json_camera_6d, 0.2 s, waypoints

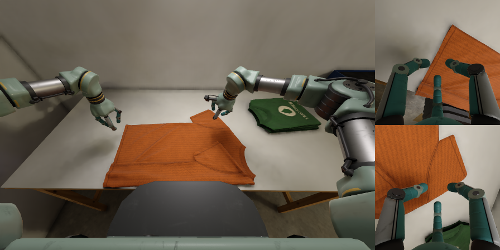R 160 -63 687, -14 44 89, 51 -74 44, 46, tips 0 -31 146, 27 16 147, -27 16 146. L -373 -3 642, 0 67 75, 50 -65 58, 38, tips 0 27 147, 23 -13 146, -23 -13 146. Base. Head 0 48. Camera 1391, 0 -67 -75
{"right": {"position": [0.160, -0.063, 0.687], "rotation": [-0.850, -0.514, 0.120, 0.509, -0.738, 0.444], "gripper": 0.046, "thumb": [0.000, -0.031, 0.146], "index": [0.027, 0.016, 0.147], "middle": [-0.027, 0.016, 0.146]}, "left": {"position": [-0.373, -0.003, 0.642], "rotation": [-0.868, -0.370, 0.332, 0.497, -0.647, 0.578], "gripper": 0.038, "thumb": [0.000, 0.027, 0.147], "index": [0.023, -0.013, 0.146], "middle": [-0.023, -0.013, 0.146]}, "base": [0.000, 0.000, 0.000], "head": [0.001, 0.836]}

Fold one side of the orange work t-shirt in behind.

{"right": {"position": [0.150, -0.078, 0.709], "rotation": [-0.848, -0.520, 0.106, 0.510, -0.742, 0.435], "gripper": 0.046, "thumb": [0.000, -0.031, 0.146], "index": [0.027, 0.016, 0.147], "middle": [-0.027, 0.016, 0.146]}, "left": {"position": [-0.372, -0.008, 0.661], "rotation": [-0.868, -0.371, 0.331, 0.497, -0.648, 0.577], "gripper": 0.039, "thumb": [0.000, 0.028, 0.147], "index": [0.024, -0.014, 0.146], "middle": [-0.024, -0.013, 0.146]}, "base": [0.000, 0.000, 0.000], "head": [-0.001, 0.836]}
